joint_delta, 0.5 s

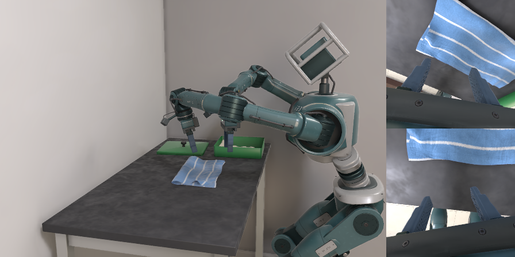R joints 121 -5 -105 83 -57 78 59, 385 105 915, 0 0 -100, 36 -93 0, 66. L joints 108 27 -104 69 119 -98 -117, 516 153 917, -23 -9 -97, 36 -93 0, 66. Torso joints 247. Base. Camera 95 1590 1300, 28 -94 -20, -96 -28 -1

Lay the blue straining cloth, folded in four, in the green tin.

R500501500502499498501500 L499500500500499500500500 B514520447
